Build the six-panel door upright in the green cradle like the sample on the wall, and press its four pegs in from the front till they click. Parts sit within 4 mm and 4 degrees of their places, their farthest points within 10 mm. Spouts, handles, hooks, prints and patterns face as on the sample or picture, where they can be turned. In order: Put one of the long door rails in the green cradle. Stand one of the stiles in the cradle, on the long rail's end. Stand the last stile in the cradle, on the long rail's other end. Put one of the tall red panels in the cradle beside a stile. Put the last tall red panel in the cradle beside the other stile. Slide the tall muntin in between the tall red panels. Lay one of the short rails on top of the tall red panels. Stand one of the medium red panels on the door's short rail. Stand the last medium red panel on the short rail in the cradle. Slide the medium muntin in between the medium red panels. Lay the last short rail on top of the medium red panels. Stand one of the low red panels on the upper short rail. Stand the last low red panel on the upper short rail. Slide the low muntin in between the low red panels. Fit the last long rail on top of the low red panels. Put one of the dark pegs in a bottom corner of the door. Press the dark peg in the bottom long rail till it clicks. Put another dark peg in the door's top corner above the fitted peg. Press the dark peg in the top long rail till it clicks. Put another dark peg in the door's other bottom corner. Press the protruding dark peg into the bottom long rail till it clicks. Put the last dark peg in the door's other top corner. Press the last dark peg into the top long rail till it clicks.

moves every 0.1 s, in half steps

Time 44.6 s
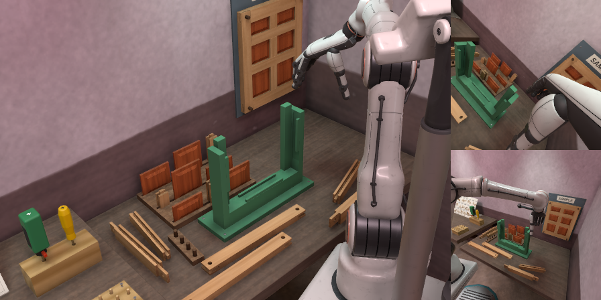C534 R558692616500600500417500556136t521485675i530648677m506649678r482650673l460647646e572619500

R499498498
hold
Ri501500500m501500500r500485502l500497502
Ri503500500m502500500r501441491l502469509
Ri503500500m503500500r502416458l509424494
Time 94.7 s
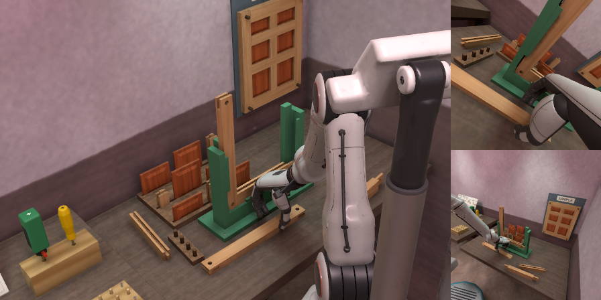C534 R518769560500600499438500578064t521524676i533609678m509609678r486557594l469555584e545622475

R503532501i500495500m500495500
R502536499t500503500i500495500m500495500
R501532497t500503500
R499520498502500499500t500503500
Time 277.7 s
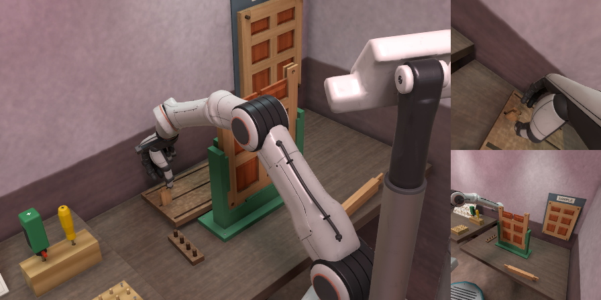C534 R435751590513599497441510580050t521531677i534603678m509602678r486557594l469556585e507644491

R502500499
hold
R502498499
hold
R501502497t500503500i500497500m500497500
R501518497503500501500t500505500i500495500m500495500
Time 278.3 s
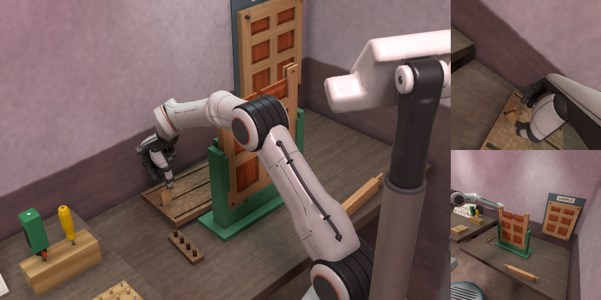C534 R435751591513599498441510580049t521531677i534602678m509601678r486557594l469556585e507645491

R499536498t500505500i500495500m500495500
R499552498t500504500i500494500m500495500
R500556500t500504500i500495500m500495500
R502548499t500504500i500496500
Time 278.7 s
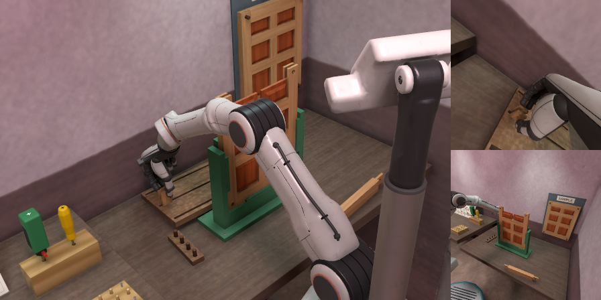C534 R434760590513599498441509580038t521537677i534596678m509595678r486557594l469556585e505648493

R502532499t501508498i500496499m500496499r500500499l501500499
R501514497t500501500i500499500m500499500r499500500l501500500
Rt499500500
Rt499498501
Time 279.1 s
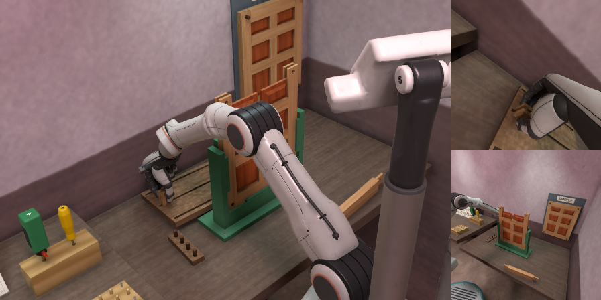C534 R434767590513599499441509580030t521541676i534592678m509592678r485557594l470556585e504650494

Rm500501500
Rt501509500i496493500m497491500
Rt501512500r501500500
Rt501510500i497493500
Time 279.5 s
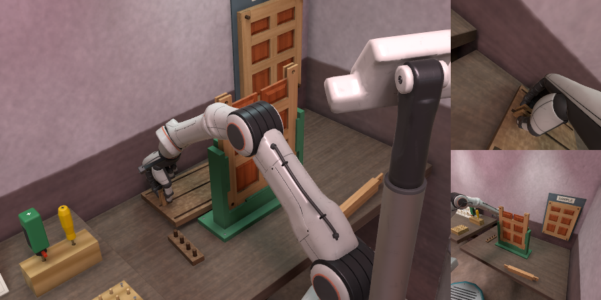C534 R434766590513599499441509580021t522546677i530588679m506587679r486557594l470556585e504650494

R502498499t501511499i499492499m499493499
Rt502516497m499489497
Rt502522495i500490499m500487496
Rt503527493i500490498m501486494
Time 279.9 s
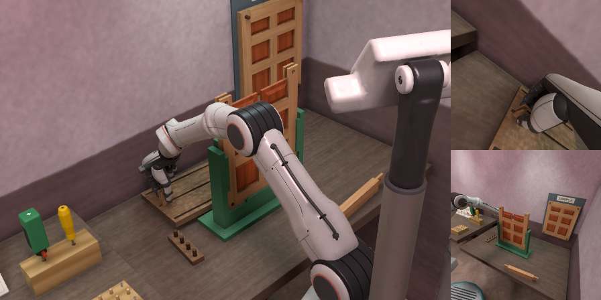C534 R434766591512599499440508580018t522547678i530588680m504586680r486557594l470556585e504650494

Rt502527492m502485493
Rt501526492
hold
hold
R502486499
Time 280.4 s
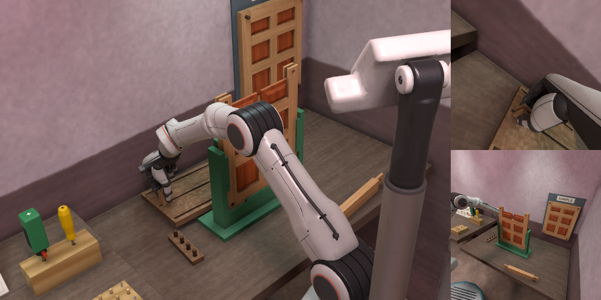C534 R434766590513599499440509580018t522548679i530588680m506586680r486557594l470556585e504650494

R504466499
R506438500500500500500
R513418501499498498500
R523406504499498496500
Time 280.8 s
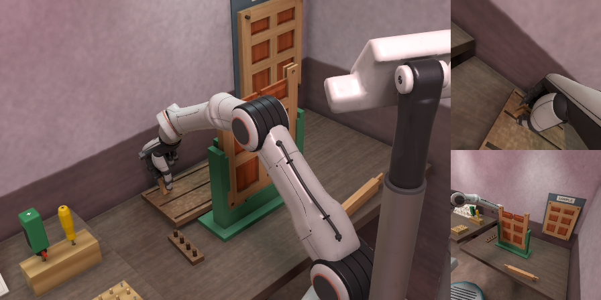C534 R437752591513599499440509579018t522548679i530588680m506586680r486557594l470556585e507645491

R533400507499496496500
R542396507499496496500
R546398508
R550400508499496498500
